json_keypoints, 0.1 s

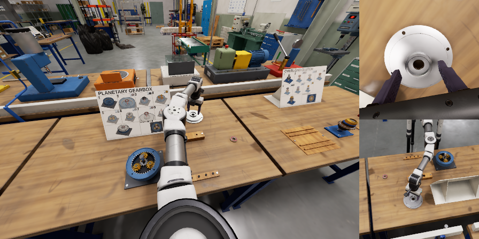R 944 21 55, -1 -1 -100, -30 -95 1, 69. Base. Camera 252 13 606, 72 12 -68, 16 -99 0
{"arm": {"points": [945.2, 21.4, 174.5, 957.6, 63.1, 54.2, 930.9, -21.5, 54.9]}, "base": [0.0, 0.0, 0.000]}

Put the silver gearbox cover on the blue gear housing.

{"arm": {"points": [947.0, 22.6, 163.5, 959.5, 64.4, 43.3, 932.7, -20.2, 43.8]}, "base": [0.1, 0.1, 0.000]}
